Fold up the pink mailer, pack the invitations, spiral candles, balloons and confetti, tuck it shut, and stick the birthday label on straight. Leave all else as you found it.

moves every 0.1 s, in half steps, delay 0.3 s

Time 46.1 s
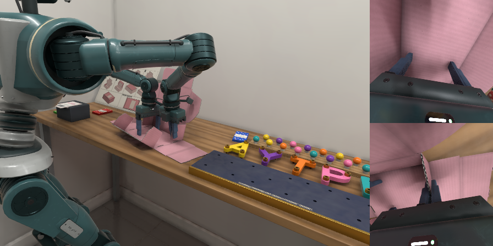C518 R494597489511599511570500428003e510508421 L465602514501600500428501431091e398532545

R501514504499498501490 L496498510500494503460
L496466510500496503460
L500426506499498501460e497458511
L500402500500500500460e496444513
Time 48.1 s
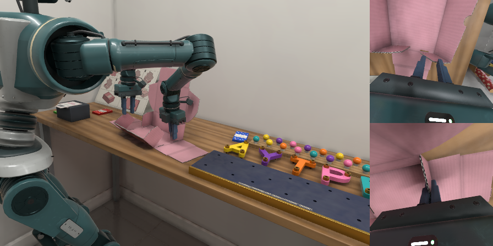C518 R494597490511599511570500429002e510508421 L443581516500600500426500433029e379521556

L529526531e515510493
L526528528e511510494
L519530521
R499510499497498503514 L512530514500500500493
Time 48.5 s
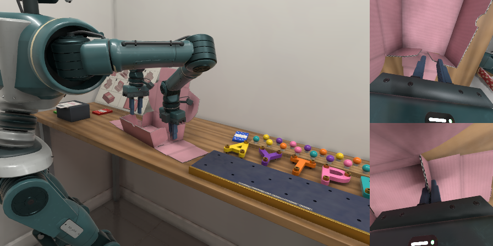C518 R494597490511599511570500429002e510508421 L450583523500600500426500433028e382521555

R499502499 L506534511
R499486499 L497540511
R503448503 L496536513
R503422503e498458482
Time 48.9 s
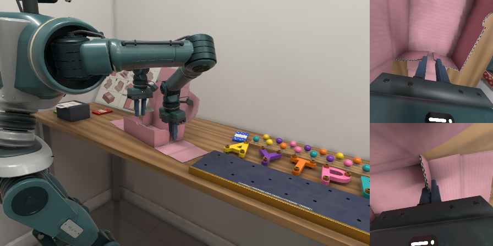C518 R494598490511599511571500429007e510508421 L453586526500600500426500433019e384523554

R501418499496502501500e497454480
R507434487494502503484e498464473
R530462460494502506500e505484446
R557488433493504507500e509500422
